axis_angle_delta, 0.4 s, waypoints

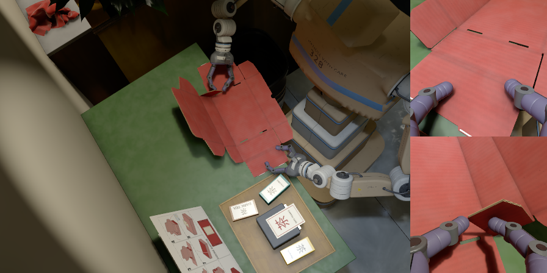R 336 -329 918, 64 47 -61, 74 -58 33, 21, tips 0 -19 146, 0 18 147. L 378 14 875, 19 -84 -51, -98 -22 0, 58, tips 0 37 146, 0 -37 147. Base. Camera 737 372 2549, -13 -34 -93, -73 66 -14

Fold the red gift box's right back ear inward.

right position: 0.4 0.9 -0.4; rotation: -0.65 -0.51 0.56 10.6; gripper: 1.9; thumb: 0.0 0.0 0.0; index: 0.0 -0.1 0.0
left position: -0.1 0.1 -1.2; rotation: 0.97 0.24 0.04 1.5; gripper: 6.1; thumb: 0.0 -0.3 0.0; index: 0.0 -0.6 0.1
